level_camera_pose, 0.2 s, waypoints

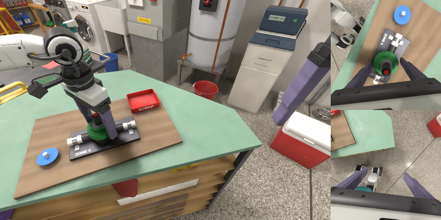R 279 206 186, 0 100 0, 100 0 -7, 128. L -206 385 315, 0 100 0, -83 0 56, 101. Base. Camera 456, 0 70 71, 100 0 0
R570551296500600500600500493128 L448596329500600500417500556101 B500500500

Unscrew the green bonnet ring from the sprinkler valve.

R570551297 L448596329500600500417500556066
